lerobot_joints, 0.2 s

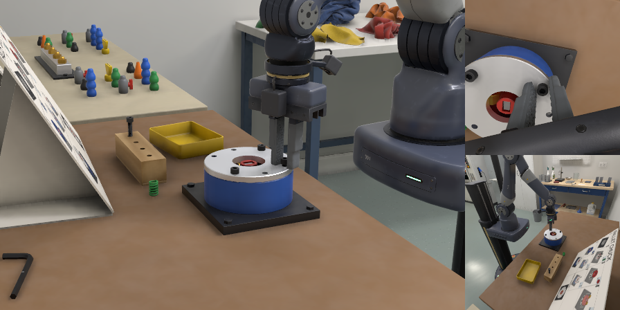R joints -8 27 108 0 44 168, 412 49 947, 0 0 -100, -35 94 0, 19. Torso joints 538. Base. Camera 1043 947 1329, -48 -81 -33, -86 51 0
{"j1.pos": -7.9, "j2.pos": 27.2, "j3.pos": 108.2, "j4.pos": -0.1, "j5.pos": 44.4, "j6.pos": 167.8, "grip.pos": 17, "t1.pos": 538.1, "forward.pos": 0.0, "left.pos": 0.0, "turn_left.pos": 0.0}

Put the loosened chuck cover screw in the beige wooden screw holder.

{"j1.pos": -7.8, "j2.pos": 27.1, "j3.pos": 108.1, "j4.pos": -0.2, "j5.pos": 44.5, "j6.pos": 167.7, "grip.pos": 2, "t1.pos": 538.1, "forward.pos": 0.1, "left.pos": 0.2, "turn_left.pos": 0.0}
